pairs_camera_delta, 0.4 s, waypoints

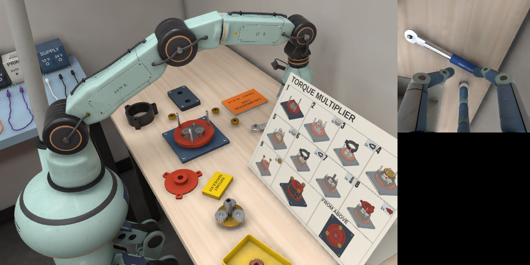R 312 -86 1202, 14 77 62, 98 -21 5, 42, tips 0 -29 147, 25 14 146, -25 15 146. Base. Camera 791, -14 -77 -62

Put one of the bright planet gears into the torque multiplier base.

position x=+47 y=+46 z=-31 rotation rx=+0.0 ry=+2.0 rz=+1.4 grip=+1 thumb thumb_x=+0 thumb_y=+0 thumb_z=+0 index index_x=+0 index_y=+0 index_z=+0 middle middle_x=+0 middle_y=+0 middle_z=+0 | base forward=+0 left=+0 turn_left=+0.0
